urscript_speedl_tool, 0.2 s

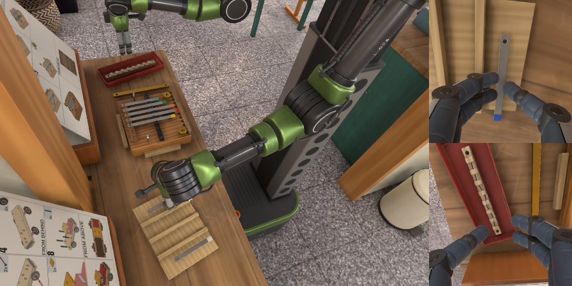R -246 661 870, 0 100 0, 38 0 -93, 28, tips 0 -23 145, 12 22 147, -12 22 147. L -45 770 351, 0 100 0, -55 0 84, 5, tips 0 12 146, 12 -10 146, -12 -10 146. Base. Camera 808, 10 81 58, 99 -12 0

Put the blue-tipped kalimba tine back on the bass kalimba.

speedl(in_tool([0.000, 0.000, 0.000, 0.00, 0.00, 0.00]), a=5) # right
rq_move(198) # right
set_thumb([0.000, 0.000, 0.000]) # right
set_index([0.000, 0.000, 0.000]) # right
set_middle([0.000, 0.000, 0.000]) # right
speedl(in_tool([0.002, 0.001, 0.043, 0.00, 0.00, 0.00]), a=5) # left
rq_move(245) # left
set_thumb([0.000, 0.000, 0.000]) # left
set_index([0.000, 0.000, 0.000]) # left
set_middle([0.000, 0.000, 0.000]) # left
set_base([0.000, 0.000, 0.00])
